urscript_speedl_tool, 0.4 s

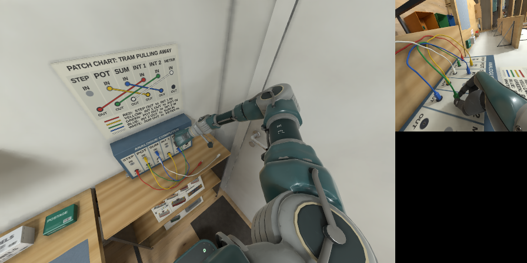R -111 597 495, -40 78 48, -77 0 -64, 0, tips 18 37 124, 16 57 125, 7 45 63, -10 43 56, -22 42 51. Base. Camera 736, 0 71 70, 100 0 0

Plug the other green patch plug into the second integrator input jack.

speedl(in_tool([-0.020, -0.001, 0.014, -0.05, -0.09, -0.06]), a=5)
rq_move(254)
set_thumb([0.000, 0.000, 0.000])
set_index([0.000, 0.000, 0.000])
set_middle([0.000, 0.000, 0.000])
set_ring([0.000, 0.000, 0.000])
set_little([0.000, 0.000, 0.000])
set_base([-0.001, 0.000, -0.002])
